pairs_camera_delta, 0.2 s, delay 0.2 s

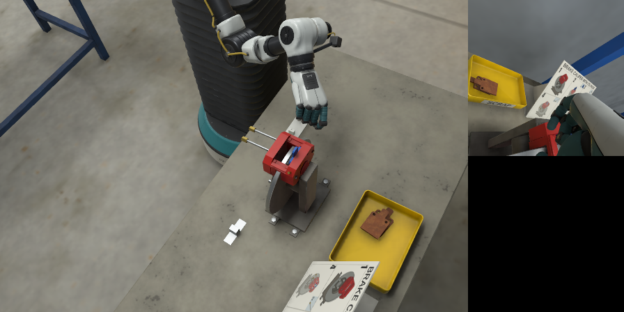R 194 -87 1105, -3 70 71, 34 68 -66, 18, tips 17 24 107, 17 70 108, 6 43 74, -10 40 66, -21 39 60. Base. Camera 1950, -13 -51 -85

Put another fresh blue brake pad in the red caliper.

position x=+11 y=-19 z=+38 rotation rx=-3.8 ry=-11.4 rz=-14.8 grip=+1 thumb thumb_x=+0 thumb_y=+0 thumb_z=+0 index index_x=+0 index_y=+0 index_z=+0 middle middle_x=+0 middle_y=+1 middle_z=-1 ring ring_x=+0 ring_y=+0 ring_z=+0 little little_x=+0 little_y=+0 little_z=+0 | base forward=+0 left=+0 turn_left=+0.0
